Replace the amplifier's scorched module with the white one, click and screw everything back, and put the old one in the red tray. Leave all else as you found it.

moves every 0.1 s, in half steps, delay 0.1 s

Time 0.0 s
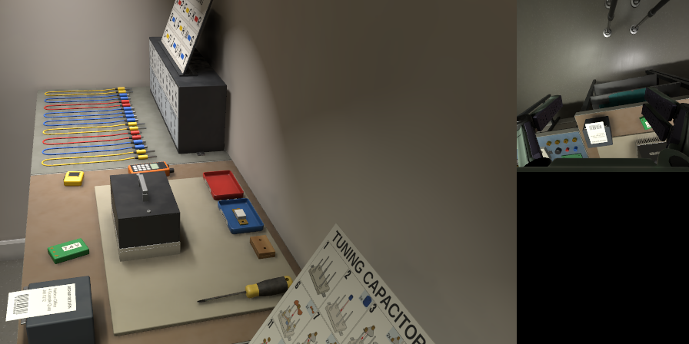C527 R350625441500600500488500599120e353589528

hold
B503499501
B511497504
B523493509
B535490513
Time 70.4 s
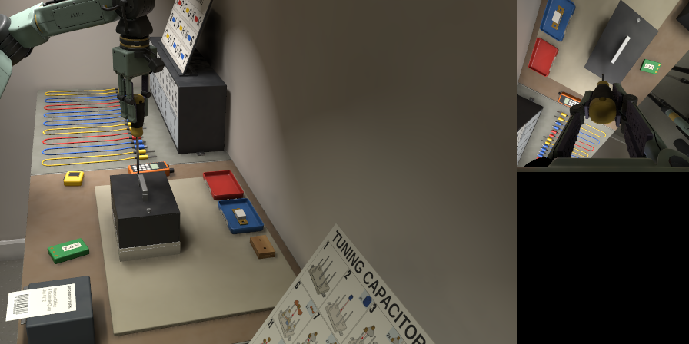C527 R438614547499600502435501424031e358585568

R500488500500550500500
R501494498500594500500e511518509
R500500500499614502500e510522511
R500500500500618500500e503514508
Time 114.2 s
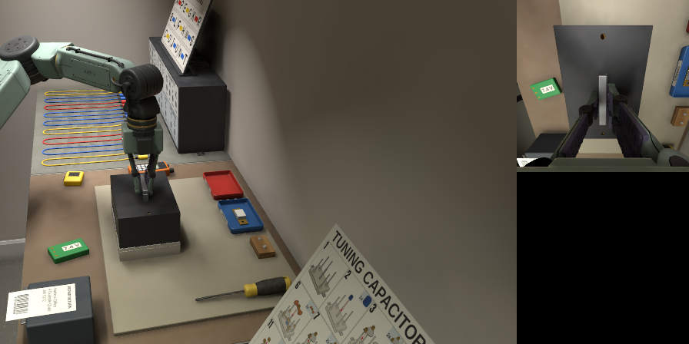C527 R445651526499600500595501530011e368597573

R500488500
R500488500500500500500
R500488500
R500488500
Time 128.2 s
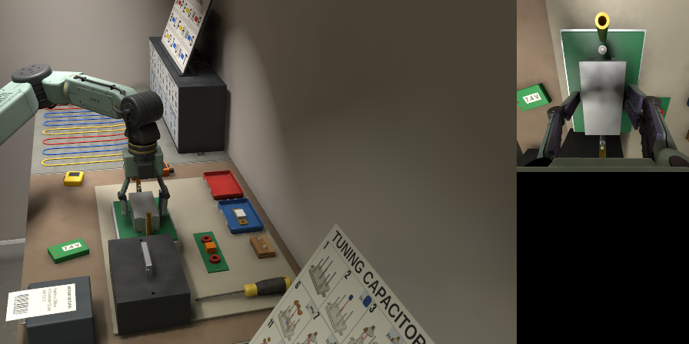C527 R445666526499600500595501530074e371614577

R500500500500500500460
R500500500500500500460
R500500500500500500460
R500500500500500500460
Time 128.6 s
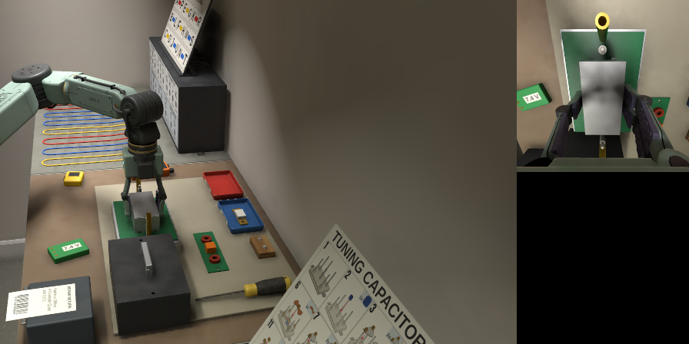C527 R445666526499600500595501530056e371614577

R500500500500500500490
R500500500500500500490
R500500500500500500490
hold
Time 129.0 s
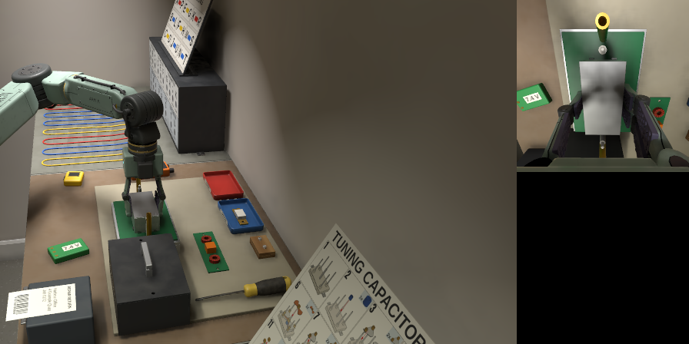C527 R445666526499600500595501530055e371614577

R500494500e498490499
R500488500
R500482500
R500476500
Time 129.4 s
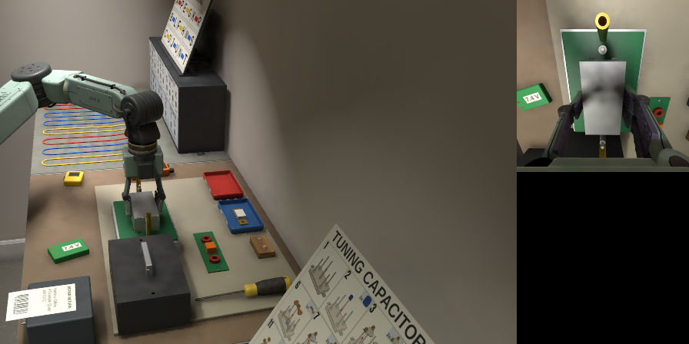C527 R445665526500600500595500530055e371613577

R500482500
R502488501
R500486500
R498486499
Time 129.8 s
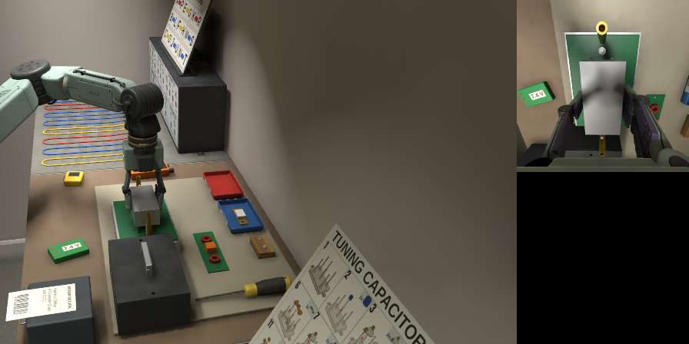C527 R445661526499600500595501530055e371611576

hold
hold
hold
R500478500
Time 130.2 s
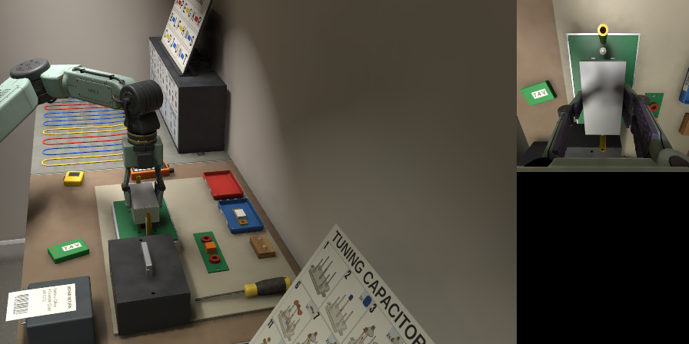C527 R445660526499600500595501530055e371611576

R502452501e501474494
R510426507e507462490
R523418517e511462490
R549444539e524476489
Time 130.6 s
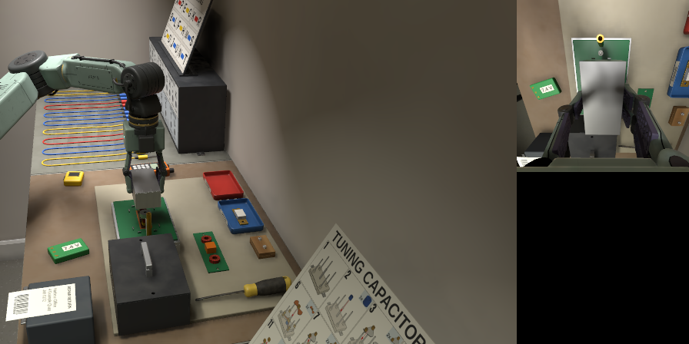C527 R447646528500600500595500530055e372604575

R571480557e537494490
R584500569e546504489
R585506570e549508488
R576526561e543516490
